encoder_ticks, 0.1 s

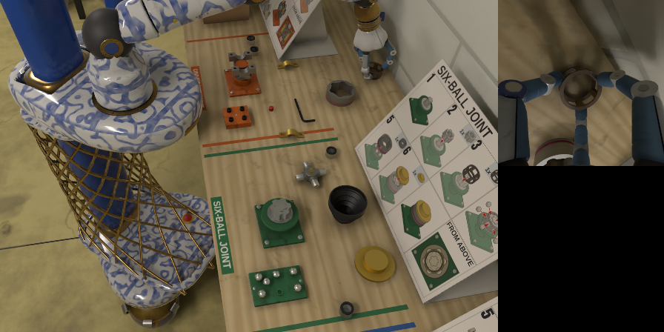R joints -47 73 7 39 -15 53 85, 537 530 24, 24 14 -96, 86 -50 14, 51, tips 0 -34 146, 28 16 146, -29 17 146. Torso joints 589. Base. Camera 751 -594 867, -32 56 -77, 87 49 0
1509,2877,2133,2497,1874,2649,3019,51,0,-34,146,28,16,146,-29,17,146,589,0,0,2048

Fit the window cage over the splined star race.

1520,2814,2139,2580,1865,2628,3039,34,0,-22,142,14,8,141,-13,7,140,590,0,0,2048
